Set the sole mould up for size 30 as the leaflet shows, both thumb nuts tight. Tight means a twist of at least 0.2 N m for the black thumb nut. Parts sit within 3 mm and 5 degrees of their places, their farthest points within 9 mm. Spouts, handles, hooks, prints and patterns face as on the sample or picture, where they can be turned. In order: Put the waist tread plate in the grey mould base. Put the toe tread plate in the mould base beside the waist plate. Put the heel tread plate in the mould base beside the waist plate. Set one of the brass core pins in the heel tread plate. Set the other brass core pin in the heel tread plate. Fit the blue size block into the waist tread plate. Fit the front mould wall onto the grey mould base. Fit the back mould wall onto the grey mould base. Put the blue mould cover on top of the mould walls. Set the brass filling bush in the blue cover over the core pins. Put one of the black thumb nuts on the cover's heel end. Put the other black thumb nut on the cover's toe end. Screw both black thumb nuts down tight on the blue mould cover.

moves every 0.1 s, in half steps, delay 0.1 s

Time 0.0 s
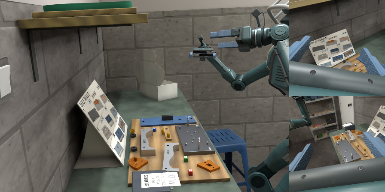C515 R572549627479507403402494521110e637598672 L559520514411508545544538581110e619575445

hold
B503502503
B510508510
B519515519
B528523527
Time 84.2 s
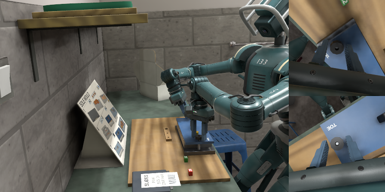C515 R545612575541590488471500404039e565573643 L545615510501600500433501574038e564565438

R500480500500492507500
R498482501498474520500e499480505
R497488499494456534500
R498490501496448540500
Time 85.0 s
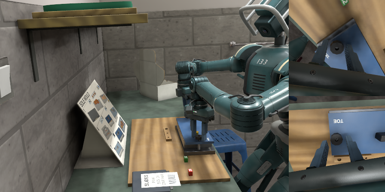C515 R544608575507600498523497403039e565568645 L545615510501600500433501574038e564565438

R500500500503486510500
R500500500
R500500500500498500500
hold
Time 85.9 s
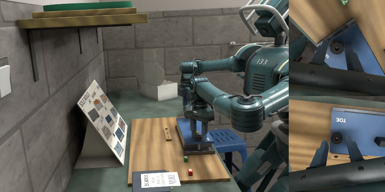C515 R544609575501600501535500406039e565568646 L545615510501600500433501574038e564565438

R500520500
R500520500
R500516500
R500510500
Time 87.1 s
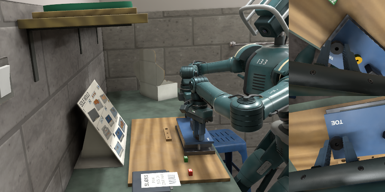C515 R544614575501600500490500400026e566571646 L544615510501600500473500596026e564565438

R500502500500606500500 L500502500500606500500
R500502500500606500500 L500502500500606500496
R500502500500606500500 L500502500500606500500
R500502500500606500500 L500502500500606500500
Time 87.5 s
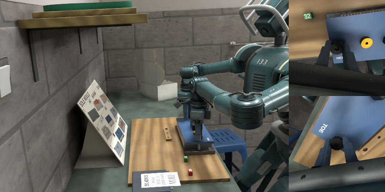C515 R544614575500600500421501438026e566573645 L544615511501600500551500586026e564563438

R500502500500606500500 L502502499500606500500
R500502500500604500500e501504497 L502502499500606500500
R500502500500604500500 L499502498500606500500
R500502500500606500500 L499502498500606500500
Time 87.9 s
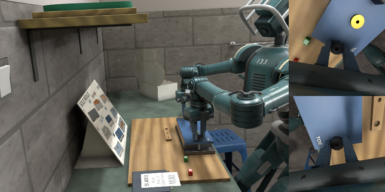C515 R544614575500600500400500504026e567574645 L545615511501600500595499532026e564563438

R500502500500606500500e499494503 L499502498500604500500
R500502500500606500500e499484505 L499502498500604500500
R500502500500606500500 L499502498500606500500
R500502500500606500500 L499502498500606500500
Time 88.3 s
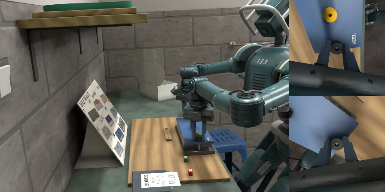C515 R544614575500600500434500575026e566573645 L545615511501600500589499454026e564562438

R500502500500606500500 L499502498500606500500
R500502500500604500500 L499502498500606500500
R500502500500604500500 L499502498500604500500e501492497
R500502500500606500500e499490503 L499502498500604500500
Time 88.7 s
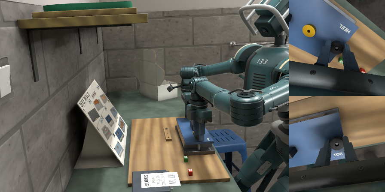C515 R544614575500600501518499598026e567575645 L545615510501600500518500402026e564561438

R500502500500606500500e498484504 L499502498500606500500
R500502500500606500500 L499502498500606500500
R500502500500606500500 L500502500500606500500
R500502500500606500500e501502502 L500502500500606500500
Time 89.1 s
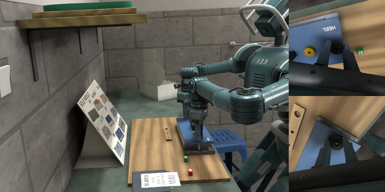C515 R544614575500600501584499554026e567574645 L545615510501600500441500419026e564560438

R500502500500598500500 L500502500500598500500
R500502500500560500500 L500502500500560500500
R500502500500520500500 L500502500500520500500
hold
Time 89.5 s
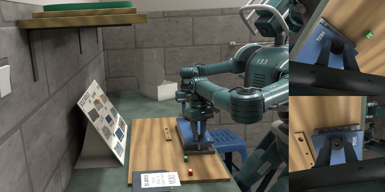C515 R544614575501600501599499510026e567574645 L545615510501600500411500455026e564559438

hold
R500502500500484500510 L500502500500484500510
R500502500500464500500 L500502500500464500500
R500502500500432500500 L500502500500430500500
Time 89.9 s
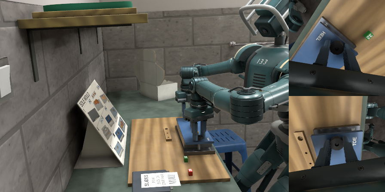C515 R544614575501600501597499523035e567574645 L545615510501600500417500444036e564560438

R500500500500402500500 L498500501500402500500e501500497
R500498500500390500500 L498498501500390500500
R500498500500390500500 L500498500500388500500
R500500500500388500500 L500500500500386500500
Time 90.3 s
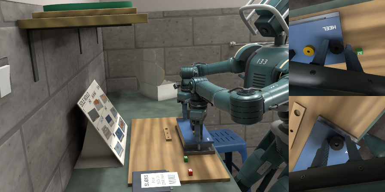C515 R544614575501600501561499579036e566573645 L544615510501600500472500404036e564560438

R500500500498388501500 L500500500500388500500e500500500
R498500501500390500500 L500500500500388500500
R500500500500390500500 L500500500500388500500
R500500500500388500500 L500500500500388500500
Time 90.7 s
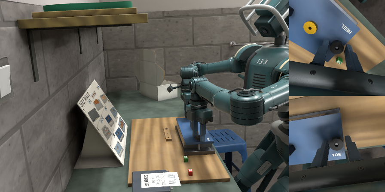C515 R544614575500600501471500596036e566571646 L544615510501600500563499423036e564561438

R500498500500388500500 L500500500500386500500
R500498500500390500500 L500500500500386500500
R500500500500390500500 L500500500500388500500e500498500
R500502500500388500500 L500500500500388500500
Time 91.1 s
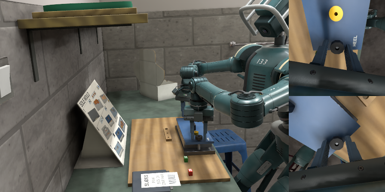C515 R544614575500600501414500551036e566570646 L544615510501600500599499488036e564562438

R500500500500388500500 L500500500500386500500
R500498500500390500500 L500500500500386500500
R500500500500390500500 L500500500500388500500
R500502500500388500500 L501500502500388500500
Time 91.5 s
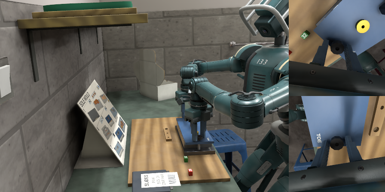C515 R544614575500600500409500459036e566568646 L544615510501600500566499575036e564563438

R500500500500388500500 L500500500500388500500
R500500500500390500500 L500500500499388498500e500502500
R500500500500390500500 L500500500499386498500
R498500501500390500500 L500500500498388501500
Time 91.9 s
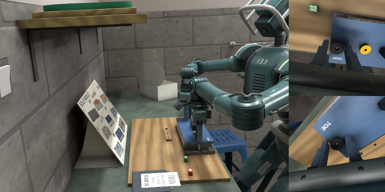C515 R544614575500600500471500404036e566567646 L544615510501600500486500599036e564564438

R500500500500388500500 L500500500498388501500
R500500500500388500500 L500500500500388500500e500502500
R500500500502390499500 L500500500500388500500
R500500500502390499500 L500500500500386500500
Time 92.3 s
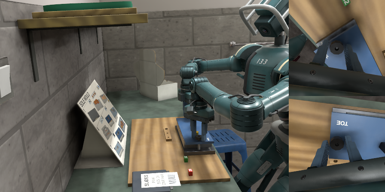C515 R544614575500600500544500410036e566566647 L544615510501600500422501563036e564565438

R500500500500396500500 L500500500500396500500
R500500500500436500500 L500500500500436500500
R500500500500478500500 L500500500500478500500
R500500500
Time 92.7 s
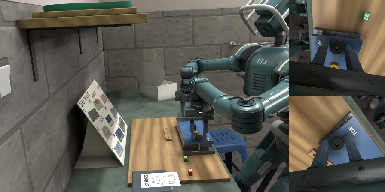C515 R544614575501600501587500451036e566565646 L544615510501600500400501507036e565567439

L500500500500500500500
hold
R500500500500504500486 L500500500500502500486
R500500500500516500500 L500500500500516500500
R500500500500534500500e500496500 L500500500500534500500
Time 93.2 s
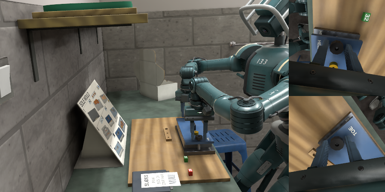C515 R544614575501600501587500450034e566565646 L544615510501600500400501507035e565567439

R500500500500564500500 L500500500500564500500
R500500500500592500500 L500500500500592500500
R500500500500602500500 L500500500500602500494
R500500500500604500500 L500500500500604500500
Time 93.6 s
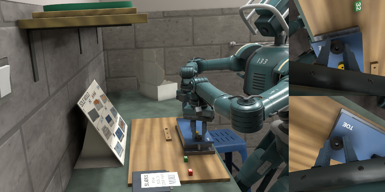C515 R544614575501600500547500412026e566566646 L545615510501600500419501559027e564566438

R498500501500606500500 L500500500500606500500
R498500501500606500500e499500498 L500500500500606500500
R498500501501604502500 L500500500500604500500e499490498
R498500501500604500500 L500500500500604500500
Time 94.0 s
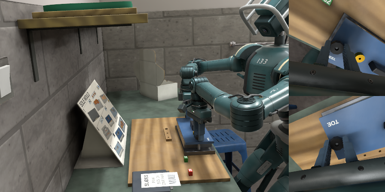C515 R544614575501600500469500405026e566567646 L544615510501600500487500599027e564564438

R498500501500604500500 L500500500500604500500
R498500501500604500500 L500500500500604500500
R498500501500604500500 L500500500500604500500
R498500501500606500500 L500500500500606500500
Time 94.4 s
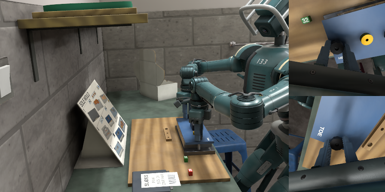C515 R544614575501600500415500447026e566568646 L544615511501600500553500585027e564563438

R499500503500606500500e501498502 L500500500500606500500
R501500502500604500500 L499500498500604500500
R501500502500604500500 L499500498500604500500
R501500502502606499500 L499500498500604500500e501490497
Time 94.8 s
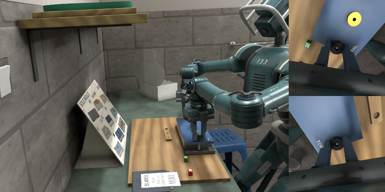C515 R544614575500600500403500524026e566569646 L545615511501600500598499520027e564563438

R501500502500606500500 L499500498500604500500
R501500502500604500500 L499500498500604500500
R501500502499604498500 L499500498500604500500
R501500502499604498500 L499500498500606500500
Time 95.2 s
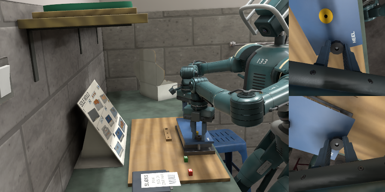C515 R544614575500600500459500591026e566571646 L545615511501600500577499436027e564561438

R500500500500604500500 L499500498498604501500
R500500500500604500500 L499500498498604501500
R500500500499606498500 L499500498500606500500
R500500500500606500500e500504500 L500500500500604500500
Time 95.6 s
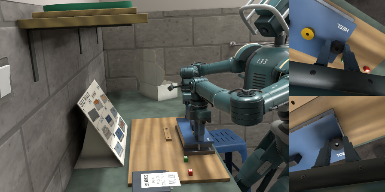C515 R544614575500600501527499596026e566572645 L545615510501600500517500401027e564561438

R500500500500604500500 L500500500500604500500e498488501
R500500500500604500500 L500500500500604500500
R500500500500604500500 L500500500500604500500
R500500500500596500500 L500500500500598500500
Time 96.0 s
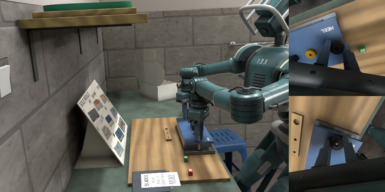C515 R544614575500600501588499547026e567574645 L545615510501600500441500419027e564559438

R500500500500560500500 L500500500500560500500
L500500500500520500500
R500500500500504500500
hold
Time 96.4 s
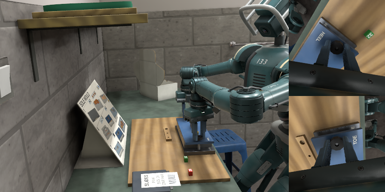C515 R544614575500600501600500503026e567575645 L545615510501600500411501454027e564559438

hold
R500500500500484500510 L500500500500486500510
R500500500500462500500 L500500500500464500509
R500500500500432500500 L500500500500432500500
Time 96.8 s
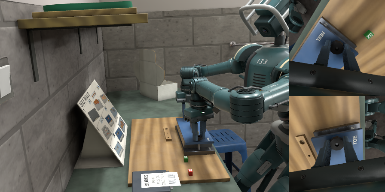C515 R544614575500600501599500511035e567575645 L545615510501600500415501447034e564559438

R500500500500404500500 L500500500500402500500
R500500500500390500500 L500500500500390500500
R500500500500386500500 L500500500500388500500
R500500500500386500500 L500502500500388500500e500498500
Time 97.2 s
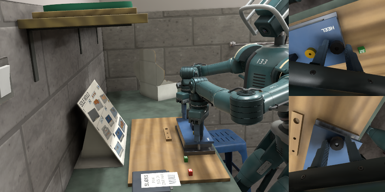C515 R544614575500600501567499575036e567573645 L545615510501600500472500404036e564561438

R500500500500388500500 L500500500500386500500
R500500500500388500500 L500500500500386500500
R500500500500386500500 L500500500500388500500
R500500500500388500500 L500500500500388500500
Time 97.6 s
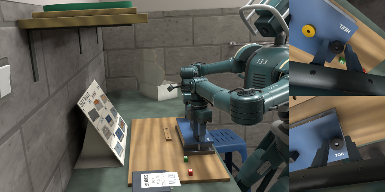C515 R544614575500600501497499600036e566572645 L545615510501600500546499411036e564561438

R500500500500388500500e498488501 L500500500500386500500
R500500500500388500500 L500500500500388500500
R500500500500386500500 L500500500500388500500
R500500500500388500500 L500500500500388500500e500500500
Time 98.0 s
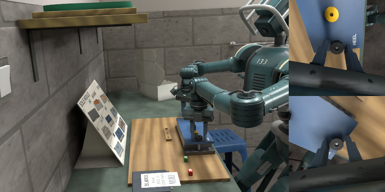C515 R544614575500600501416500554036e566570646 L545615510501600500599499488036e564563438

R500500500500388500500 L500500500500388500500
R500500500500388500500 L500500500500386500500
R500500500500388500500 L500500500500386500500
R500500500500388500500 L500500500500388500500
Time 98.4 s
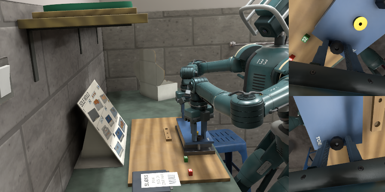C515 R544614575500600500402500482036e566569646 L545616510501600500581499559036e564563438

R500500500500386500500 L500500500500388500500
R500500500500386500500 L500500500500388500500e500500500
R500500500500388500500 L500500500500388500500
R500500500500388500500 L500500500500388500500
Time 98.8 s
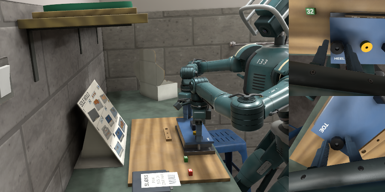C515 R544614575500600500460500409036e566567646 L545615510501600500497500600036e565564438

R500500500500388500500 L500500500499388498500
R500500500500388500500 L500500500499386498500
R500500500502386499500 L500500500500386500500e500502500
R500500500500386500500e498488501 L500500500500388500500
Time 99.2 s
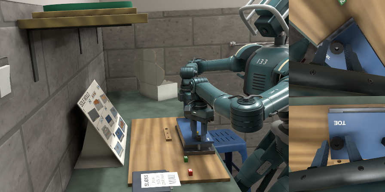C515 R544615575501600500543500410036e566566646 L545616510501600500422501563036e565566438

R500500500500396500500 L500500500500396500500
R500500500501436502500 L500500500500436500500
R500500500500478500500 L500500500500478500500
hold
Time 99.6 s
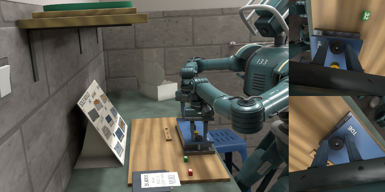C515 R544615575500600501586500450036e566565647 L545615510501600500400501508036e565567438

hold
R500500500500516500486 L500500500500516500486
R500500500500536500500 L500500500500536500500
R500500500500564500500 L500500500500564500500
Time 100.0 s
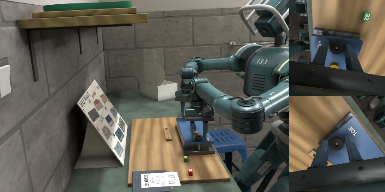C515 R544614575501600500585500447033e566565647 L545616510501600500401501511031e565567438

R500500500500592500500 L500500500500590500500
R500500500500602500500 L500500500500602500500
R498500501500604500500 L500500500500606500494
R498500501500604500500 L500500500500606500500
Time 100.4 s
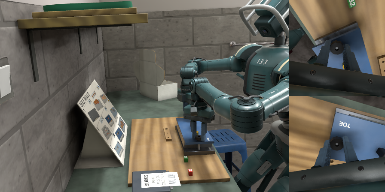C515 R544614575501600500538500407026e566566647 L545616510501600500426501567028e565566438

R498500501500606500500e501500502 L500500500500604500500
R498500501500606500500 L500500500500604500500
R498500501500604500500 L500500500500604500500e499488498
R498500501500604500500 L500500500500606500500
